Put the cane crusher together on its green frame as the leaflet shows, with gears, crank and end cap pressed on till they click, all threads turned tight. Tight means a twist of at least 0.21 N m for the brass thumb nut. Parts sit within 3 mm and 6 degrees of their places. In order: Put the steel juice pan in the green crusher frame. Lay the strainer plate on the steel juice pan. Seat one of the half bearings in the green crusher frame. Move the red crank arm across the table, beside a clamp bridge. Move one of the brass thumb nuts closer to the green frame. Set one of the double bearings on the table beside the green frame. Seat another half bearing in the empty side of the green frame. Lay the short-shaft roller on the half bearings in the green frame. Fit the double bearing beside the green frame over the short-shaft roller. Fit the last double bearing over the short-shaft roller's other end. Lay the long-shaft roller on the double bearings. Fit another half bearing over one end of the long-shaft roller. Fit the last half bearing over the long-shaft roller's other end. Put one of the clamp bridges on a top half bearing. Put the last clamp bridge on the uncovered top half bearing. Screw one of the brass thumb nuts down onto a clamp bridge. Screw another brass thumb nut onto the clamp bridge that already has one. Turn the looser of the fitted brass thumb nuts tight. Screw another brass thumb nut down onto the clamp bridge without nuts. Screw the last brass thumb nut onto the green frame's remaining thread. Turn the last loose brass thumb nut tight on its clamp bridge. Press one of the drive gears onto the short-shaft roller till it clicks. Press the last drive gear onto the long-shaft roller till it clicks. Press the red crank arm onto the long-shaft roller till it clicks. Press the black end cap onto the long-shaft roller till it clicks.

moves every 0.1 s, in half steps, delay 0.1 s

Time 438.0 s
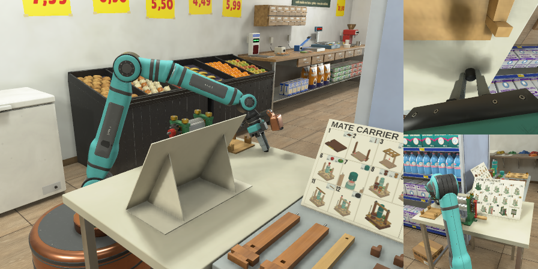C518 R574644625541588477548500588023

R497468499
R497448499
R497438499
R497440499
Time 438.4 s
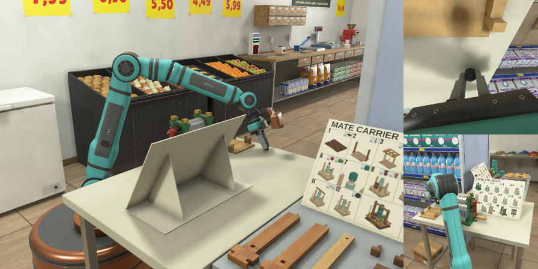C518 R574641625541588477548500588023

R498454501
hold
R500486500
hold
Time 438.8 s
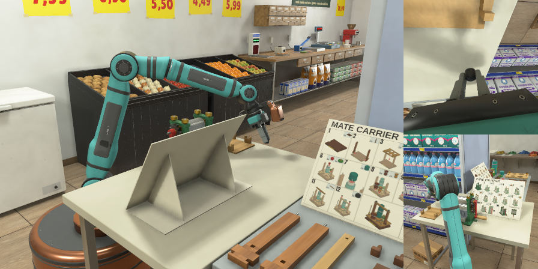C518 R574633625541588477548500588023

hold
hold
R487484493503504501500
R474470487508510502500
R450442475516522507500
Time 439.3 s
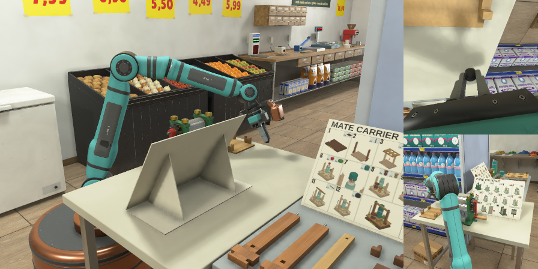C518 R574632625540589477548500587023

R429420464523532512500
R413400457530538515500
R406390453534540515500
R403386451536542515500
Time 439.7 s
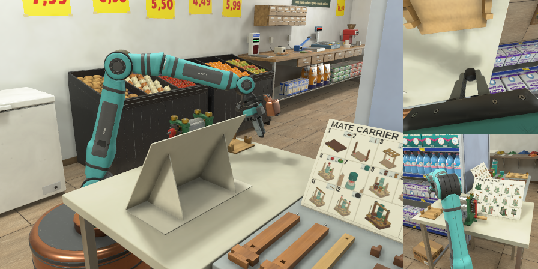C518 R567625622535592480558495581023

R400384451537542516500
R399384450538542514500
R397388449540540512500
R395392449541538510500
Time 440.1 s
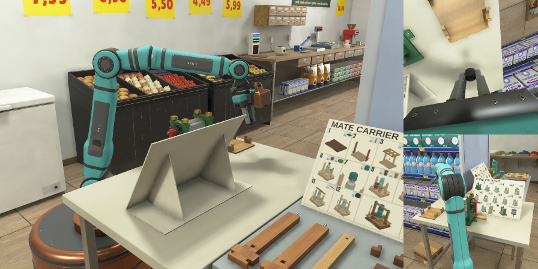C518 R550605613523597494577485562023

R390400444541538507500
R384412440542538505500
R378426436541538504500
R372444433541536501500
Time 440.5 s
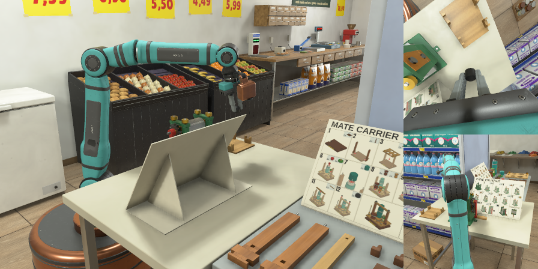C518 R534590605520597511589477541023

R370460431541534499500
R369472428541534496500
R370480427541534494500
R369486428540534491500
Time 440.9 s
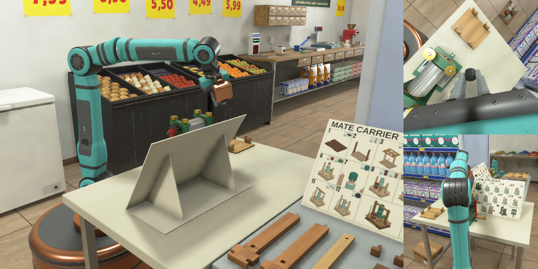C518 R515583594524593528594470517023

R369490427540532488500
R369492426537532486500
R371494426536530485500
R372496426535530483500
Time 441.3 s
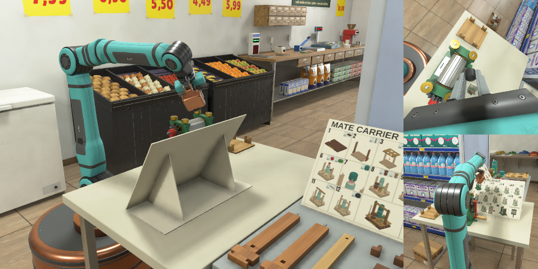C518 R495581583536583543593464493023

R374500425536530481500
R379510427534530479500
R388524431531528477500
R408546443527526476500
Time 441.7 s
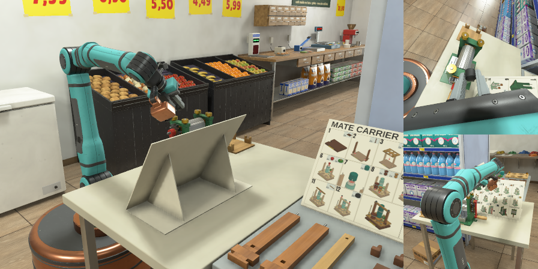C518 R475581571551569550586458470023

R431570455525524476500
R456596470523524475500
R479612482522524474500
R490602492518522477500
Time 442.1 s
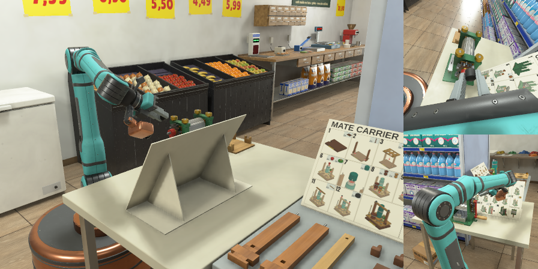C518 R463590563567554552575453452023

R498580497514516482500
R499548498507510489500
hold
R499508501
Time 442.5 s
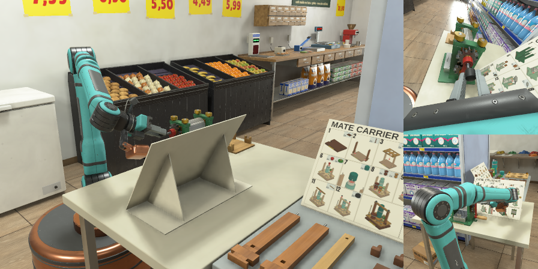C518 R462604562577541549564450441023

hold
hold
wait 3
R501498504
hold
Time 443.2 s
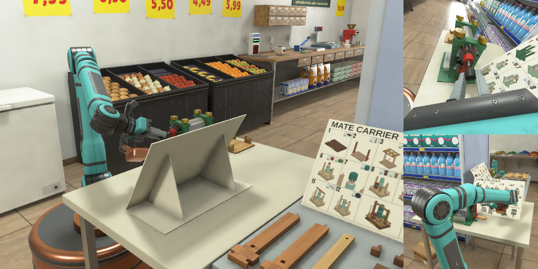C518 R462605562578541548563450441023

hold
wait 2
R503500509
R507502513
R512500519
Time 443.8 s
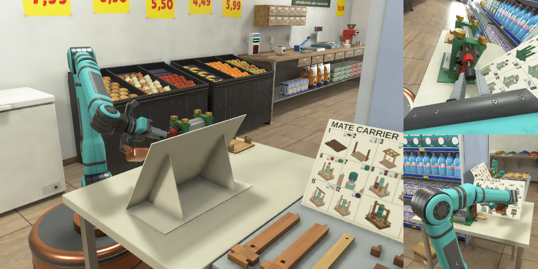C518 R463605562578541548563450441023

R514500520
R516498520
R515498519
R515498519
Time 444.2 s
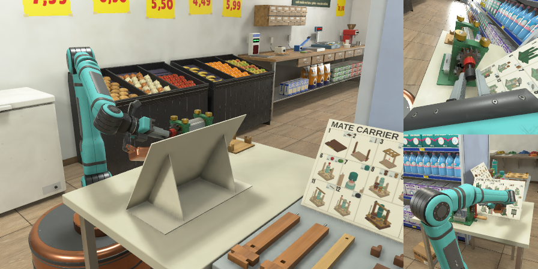C518 R465606565578541548563450441023

R515500519
R514500517
R509500513
R510500513500500500500
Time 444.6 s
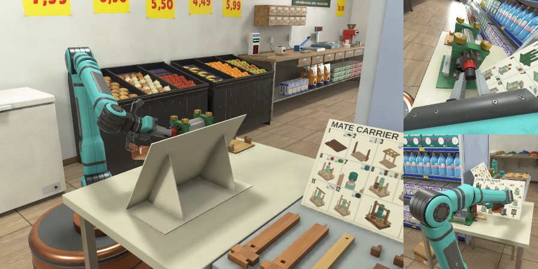C518 R467605567578540548563450441023

R508502512
R505502509
R503502506
R500502503
